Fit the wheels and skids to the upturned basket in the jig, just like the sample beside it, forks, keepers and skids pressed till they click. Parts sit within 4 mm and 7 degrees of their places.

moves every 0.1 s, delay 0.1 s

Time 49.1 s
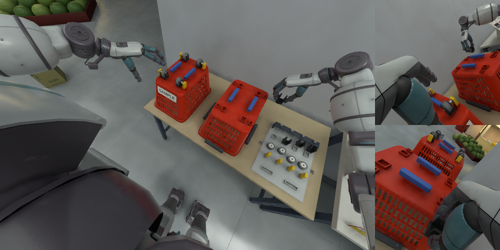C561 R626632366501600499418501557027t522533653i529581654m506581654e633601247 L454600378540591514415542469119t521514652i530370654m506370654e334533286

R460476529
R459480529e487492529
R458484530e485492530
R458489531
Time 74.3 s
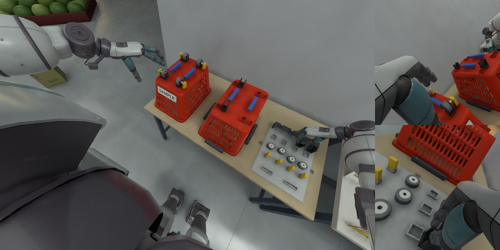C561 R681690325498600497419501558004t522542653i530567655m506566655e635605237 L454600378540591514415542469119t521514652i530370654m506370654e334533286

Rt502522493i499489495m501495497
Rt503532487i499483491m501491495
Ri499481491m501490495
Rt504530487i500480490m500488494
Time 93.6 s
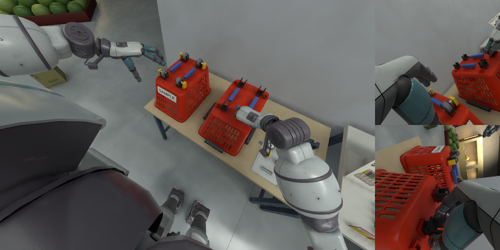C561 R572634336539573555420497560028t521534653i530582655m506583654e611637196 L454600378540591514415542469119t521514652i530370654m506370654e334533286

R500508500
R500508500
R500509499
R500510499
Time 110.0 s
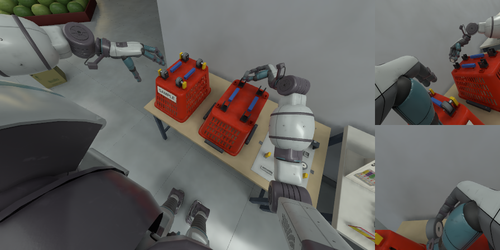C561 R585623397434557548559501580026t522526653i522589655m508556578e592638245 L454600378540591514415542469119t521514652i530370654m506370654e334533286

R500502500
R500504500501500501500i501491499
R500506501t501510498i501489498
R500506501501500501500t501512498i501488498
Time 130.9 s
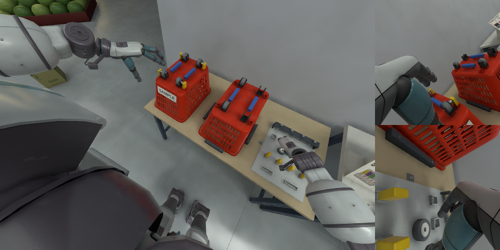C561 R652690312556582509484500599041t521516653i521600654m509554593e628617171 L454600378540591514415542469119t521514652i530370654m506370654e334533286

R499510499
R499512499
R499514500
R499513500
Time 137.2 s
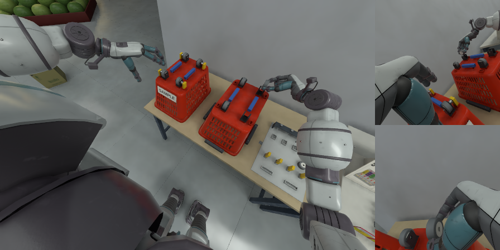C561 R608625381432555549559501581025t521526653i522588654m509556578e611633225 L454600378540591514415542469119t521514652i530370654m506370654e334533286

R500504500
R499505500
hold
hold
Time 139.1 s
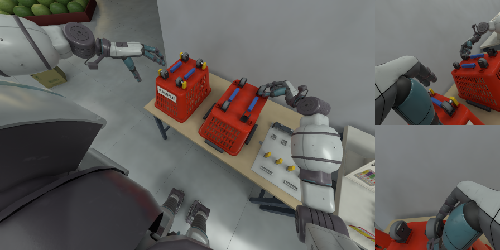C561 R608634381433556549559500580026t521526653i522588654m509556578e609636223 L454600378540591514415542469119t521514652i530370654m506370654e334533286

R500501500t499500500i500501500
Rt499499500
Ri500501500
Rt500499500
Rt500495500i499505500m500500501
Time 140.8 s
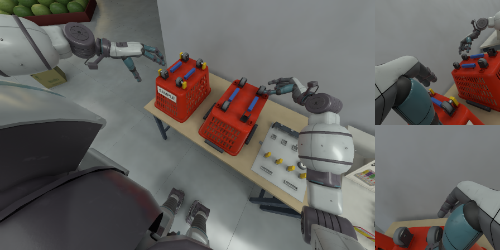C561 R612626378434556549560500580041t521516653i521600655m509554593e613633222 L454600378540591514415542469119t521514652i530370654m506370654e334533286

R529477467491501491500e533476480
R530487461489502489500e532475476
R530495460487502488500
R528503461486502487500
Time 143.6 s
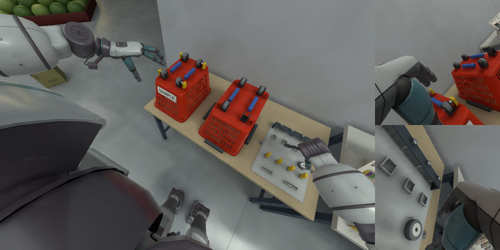C561 R676684289535582455578501563041t521516653i521600655m509554593e636611184 L454600378540591514415542469119t521514652i530370654m506370654e334533286

hold
hold
hold
hold
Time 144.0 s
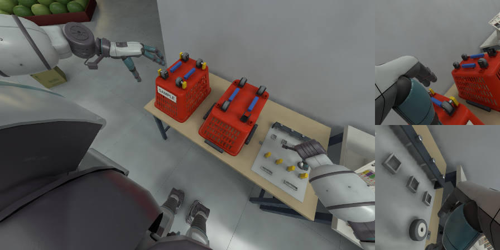C561 R676688289535582456578500563041t521516653i521600655m509554593e635613184 L454600378540591514415542469119t521514652i530370654m506370654e334533286

R500503500
R500507500
R499513500
R500516500
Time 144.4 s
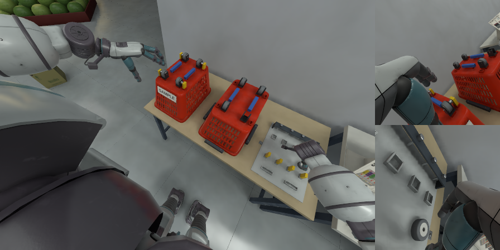C561 R676690289535582456578500563041t521516653i521600655m509554593e634613185 L454600378540591514415542469119t521514652i530370654m506370654e334533286

R500518500
R500517500e497503503
R500514500500499500500
R500509500
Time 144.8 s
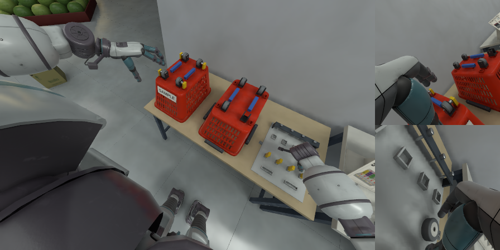C561 R676697289535582455578501563041t521516653i521600655m509554593e633616186 L454600378540591514415542469119t521514652i530370654m506370654e334533286

R499506499
hold
hold
hold
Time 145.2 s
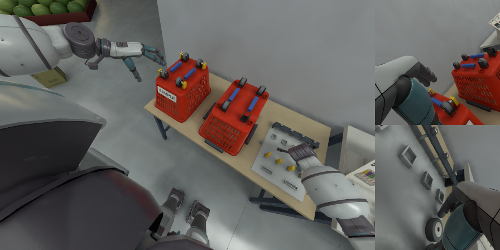C561 R676699289536582456578500563041t521516653i521600655m509554593e632617187 L454600378540591514415542469119t521514652i530370654m506370654e334533286

R501501500t500502500i500498500
R501501501500501500500t500505500i500495500
hold
Rt500504500i501495500
Rt500504500i501494500
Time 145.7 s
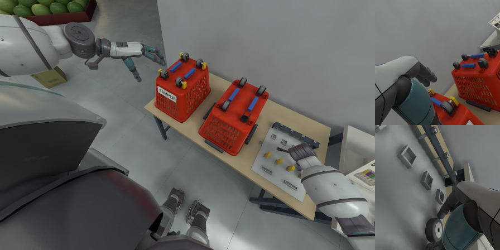C561 R676699289535582455578500562035t521519653i521596655m509554593e632617187 L454600378540591514415542469119t521514652i530370654m506370654e334533286

Rt500504500
Rt500504500i500495500
Rt500504500i500495500
Rt501500500i500498500
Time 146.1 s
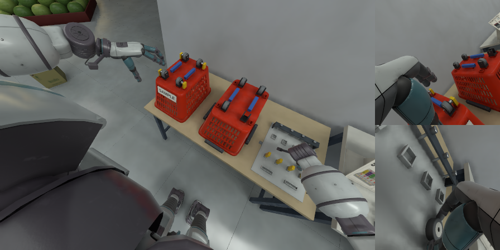C561 R676699289535582455578500562028t521524653i522590655m509554593e632617187 L454600378540591514415542469119t521514652i530370654m506370654e334533286

Rt501505499i501494499m500500499
R500499500t501512498i502488498m500500496
R500494500t501517497i502484497
R500487500m500500496
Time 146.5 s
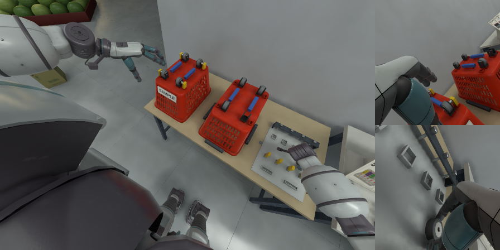C561 R676699289535582455578501562026t521525653i523588655m509554590e632617187 L454600378540591514415542469119t521514652i530370654m506370654e334533286

R500478500501500501500t501518496i502483496m500500496
R500471500503500503500m500500496
R498462500505499506500t501517497m500500496
R496455500507499508500e516474481
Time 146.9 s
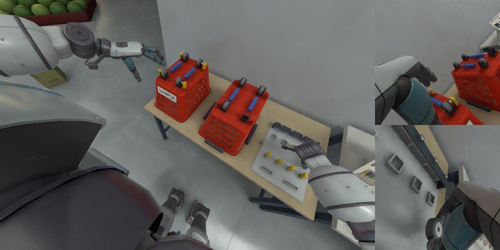C561 R676689290533585458578501563025t521526653i522588655m509554585e634614184 L454600378540591514415542469119t521514652i530370654m506370654e334533286

R495450502510498510500m500500496
R493449503512498513500
R491449503513498514500m500501497
R489450504513498515500
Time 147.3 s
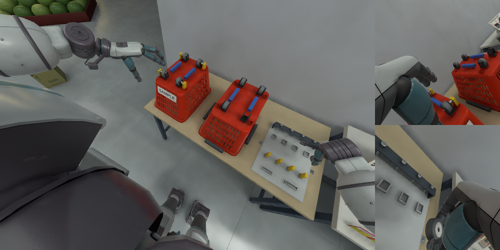C561 R672669291521594472576503565025t521525653i522587655m509554581e641602175 L454600378540591514415542469119t521514652i530370654m506370654e334533286

R486451505513498515500e513465478
R484452506513498515500
R483453507513497514500
R482453508514497514500
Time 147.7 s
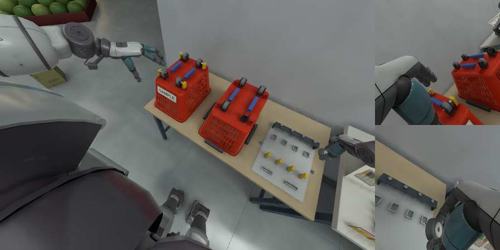C561 R665649293502600491573505569025t521525653i522587655m509555580e645588165 L453600378540591514415542469119t521514652i530370654m506370654e334533286

R480455509514498515500
R478456509514498515500
R476458510513498515500
R475459511513497515500
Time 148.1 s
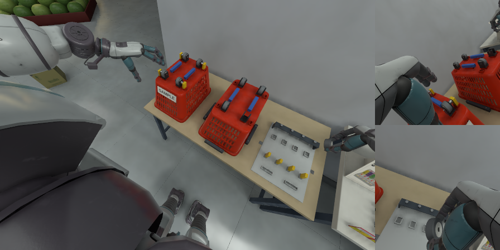C561 R656630298483598510569505572025t521525653i522587655m509555580e648575158 L454600378540591514415542469119t521514652i530370654m506370654e334533286

R473461512514497515500e502476490
R472463513514498515500
R470465513514498515500
R469467514514497515500
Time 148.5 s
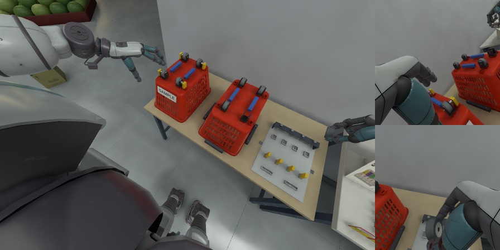C561 R643614304463589526565505575025t521525653i522587655m509555580e649567154 L454600378540591514415542469119t521514652i530370654m506370654e334533286

R468468515514497515500
R467470515514498515500
R465472516513498515500
R462474517513497514500
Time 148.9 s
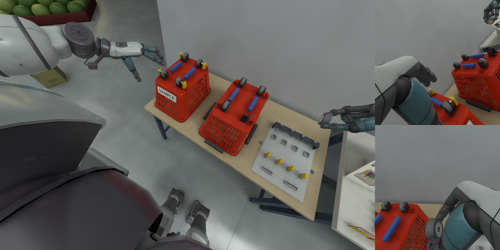C561 R629600310445573540562503578025t521525653i522587655m509555580e647570152 L454600378540591514415542469119t521514652i530370654m506370654e334533286

R459476519512498512500
R456479520509499510500
R453483522505499506500
R452488523503499503500
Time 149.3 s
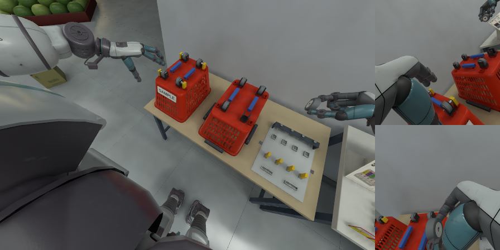C561 R610589319434558548560501580025t521525653i522587655m509555580e644584158 L454600378540591514415542469119t521514652i530370654m506370654e334533286

R451497524
R452506523
R455517521
R459528518
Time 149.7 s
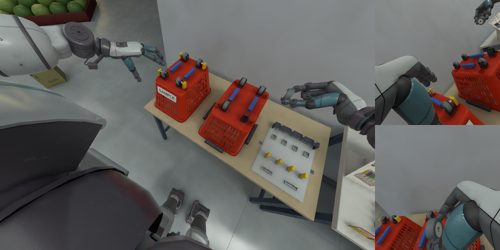C561 R593589327433556549559501581025t521525653i522587655m509555580e641601175 L454600378540591514415542468119t521514652i530370654m506370654e334533286

R467539514
R476544510
R485544506
R491540504
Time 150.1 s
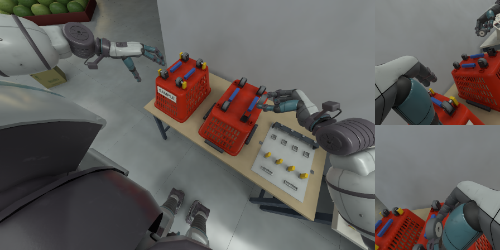C561 R578603334433556548559501581025t521525653i522587655m509555580e631617183 L454600378540591514415542468119t521514652i530370654m506370654e334533286

R495534502
R497529501
R498524500
R499519500
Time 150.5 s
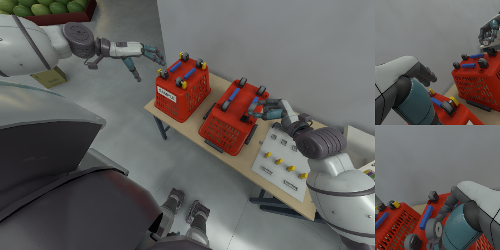C561 R575619335433556549559500581025t521525653i522587655m509555580e625623180 L454600378540591514415542469119t521514652i530370654m506370654e334533286

R500510500
R500504500
hold
hold
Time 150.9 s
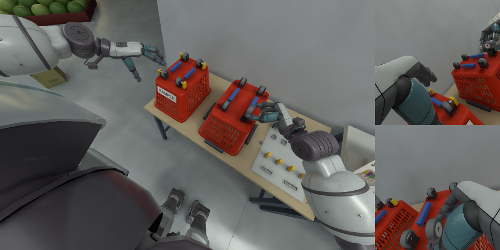C561 R575623335433556549559500581025t521525653i522587655m509555580e623624179 L454600378540591514415542469119t521514652i530370654m506370654e334533286

R500502500
R501504500
R501505500
R501504500
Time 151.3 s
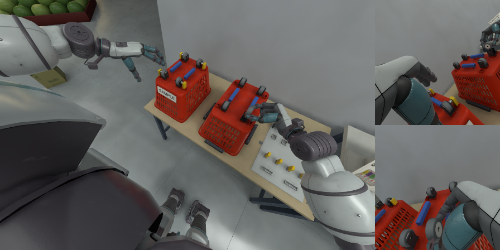C561 R575624335433556549559500581025t521525653i522587655m509555580e623625178 L454600378540591514415542469119t521514652i530370654m506370654e334533286

R500504500
R500504500
R500504500
R500504500
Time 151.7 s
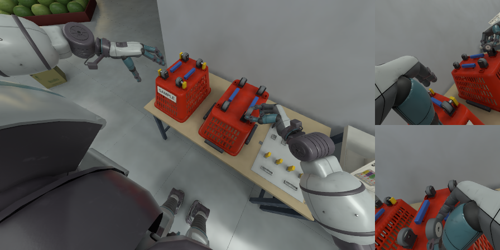C561 R575626335433556549559501581025t521525653i522587655m509555580e622625178 L454600378540591514415542469119t521514652i530370654m506370654e334533286

hold
R500501500
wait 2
R500504500
R500508500
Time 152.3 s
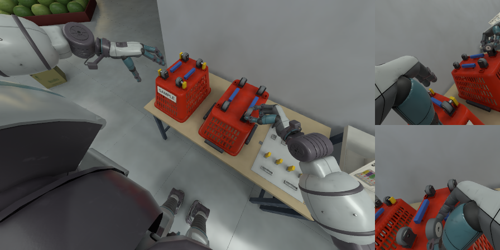C561 R575627335433556549559500581025t521525653i522587655m509555580e622625177 L454600378540591514415542469119t521514652i530370654m506370654e334533286

R500512500
R500514500
R500514500
R500510500
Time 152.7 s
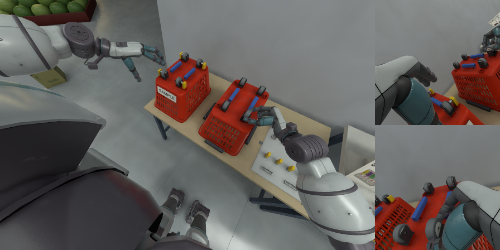C561 R575632335433556549559501581025t521525653i522587655m509555580e621626176 L454600378540591514415542469119t521514652i530370654m506370654e334533286

R500505500
hold
hold
hold
R500499502487499499500t501509499i501491499
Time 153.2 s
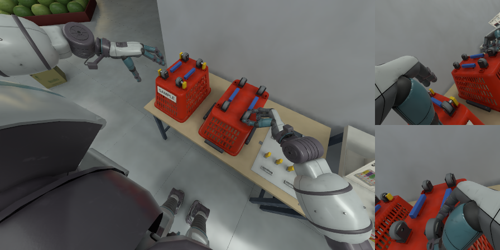C561 R575634335433556549559500581025t521525653i522587655m509555580e620627176 L454600378540591514415542469119t521514652i530370654m506370654e334533286

R500498505474498498500t501500500i500499500
R501497505475498497500t500499500i500501500
R500499503486499498500
R500500500495499499500t499500500i500501500
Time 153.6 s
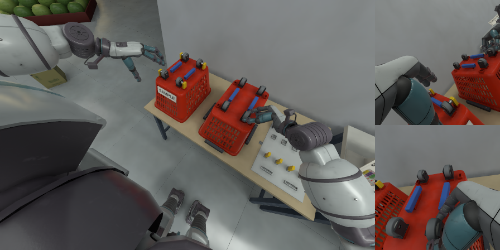C561 R575634336433567532558520579028t521524653i522589655m509555580e626623189 L454600378540591514415542469119t521514652i530370654m506370654e334533286

Rt500499500
Rt499496500i499505500m500500501
Rt500493500i499510500m500499506
R501497500t500493500m500498509
